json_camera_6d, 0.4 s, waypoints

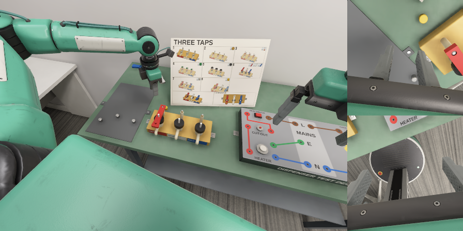R 286 27 307, 0 61 79, 90 34 -26, 110. L -87 -113 641, 0 62 78, 41 71 -57, 35. Base. Head 25 52. Camera 547, 0 -61 -79
{"right": {"position": [0.286, 0.027, 0.307], "rotation": [0.427, -0.714, 0.555, 0.904, 0.337, -0.263], "gripper": 0.110}, "left": {"position": [-0.087, -0.113, 0.641], "rotation": [0.913, -0.323, 0.251, 0.409, 0.715, -0.567], "gripper": 0.035}, "base": [0.000, 0.000, 0.000], "head": [0.441, 0.908]}

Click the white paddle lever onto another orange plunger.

{"right": {"position": [0.286, 0.027, 0.307], "rotation": [0.427, -0.714, 0.555, 0.904, 0.337, -0.263], "gripper": 0.110}, "left": {"position": [-0.106, -0.172, 0.726], "rotation": [0.962, 0.213, -0.170, -0.272, 0.758, -0.593], "gripper": 0.035}, "base": [0.000, 0.000, 0.000], "head": [0.440, 0.908]}
